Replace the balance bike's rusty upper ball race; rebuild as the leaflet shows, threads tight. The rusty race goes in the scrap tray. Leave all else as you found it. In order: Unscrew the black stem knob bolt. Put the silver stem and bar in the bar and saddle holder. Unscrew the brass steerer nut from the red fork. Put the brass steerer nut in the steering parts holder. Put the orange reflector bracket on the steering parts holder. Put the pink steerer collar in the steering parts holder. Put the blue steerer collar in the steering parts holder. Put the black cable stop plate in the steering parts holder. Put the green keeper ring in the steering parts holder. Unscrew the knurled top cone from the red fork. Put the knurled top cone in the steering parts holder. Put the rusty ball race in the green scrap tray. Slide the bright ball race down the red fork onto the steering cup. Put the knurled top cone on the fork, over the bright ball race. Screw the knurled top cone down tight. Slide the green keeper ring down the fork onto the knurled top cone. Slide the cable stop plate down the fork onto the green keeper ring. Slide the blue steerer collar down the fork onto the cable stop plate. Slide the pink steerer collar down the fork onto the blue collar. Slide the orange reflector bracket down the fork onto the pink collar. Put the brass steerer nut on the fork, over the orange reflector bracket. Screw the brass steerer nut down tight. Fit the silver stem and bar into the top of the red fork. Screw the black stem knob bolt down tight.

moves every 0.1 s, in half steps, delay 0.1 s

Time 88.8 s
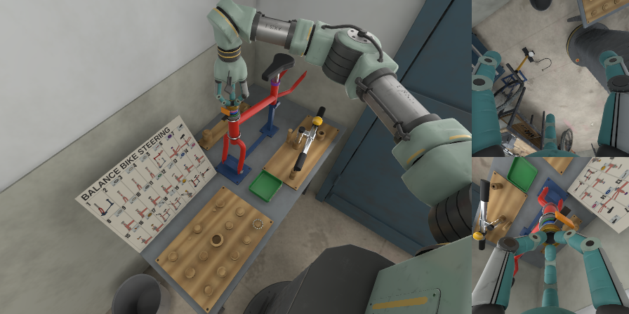C555 R491626386500600500416500554014t500485647i513508647m487508646e557574360 L423574206500600500556500583142t500582647i571459647m429459647e443538142

R502510498500488500500
R502510500500460500500
R502508500500432500500t500498501
R502508500500402500500t500497501
R502508500500380500500i502500501
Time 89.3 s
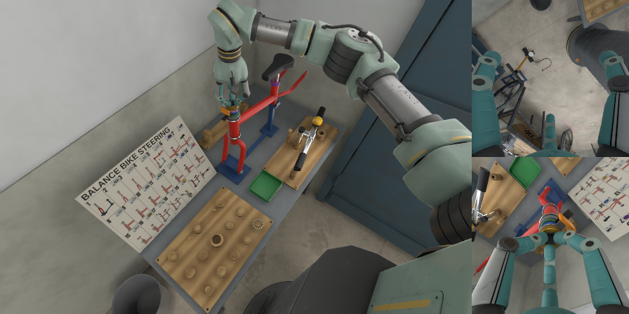C555 R491626386500600500406500533012t500487646i512508646m487506646e557574360 L423574205500600500556500583142t500582647i571459647m429459647e443538142

R502508500500366500500i503500501
R504508501500360500500t500496502
R504508501500360500500m500502501
R502508502500360500500i504501502
R502508500500360500500i504501502
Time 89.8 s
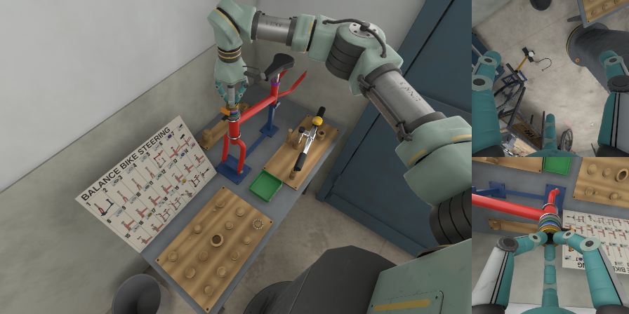C555 R491626386500600500419500441012t500486646i511507646m487507646e557571360 L423574205500600500556500583142t500582647i571459647m429459647e443538142

R502508500500360500500i505501502m500502501
R502508500500358500500t500496503
R502508500500360500500i505502502m499503501
R502508500500360500500t500495503
R502510498500360500500m498502501
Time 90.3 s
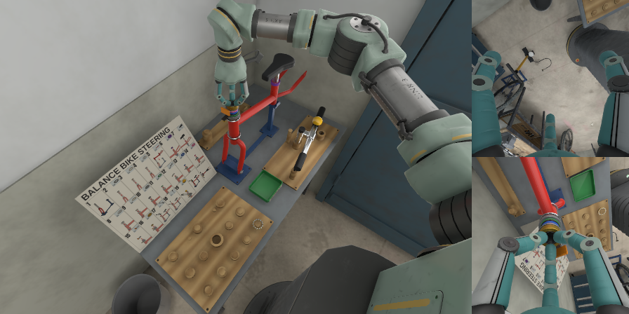C555 R491626386500600500509500400012t500487646i513507646m488507647e557567359 L423574205500600500556500583142t500582647i571459647m429459647e443538142

R504510497500358500500
R504510497500360498500t500494502i504502502m497502501
R504510499500360498500t500494502
R504510499500360498500t500494502m497502501
R504510499500360500500
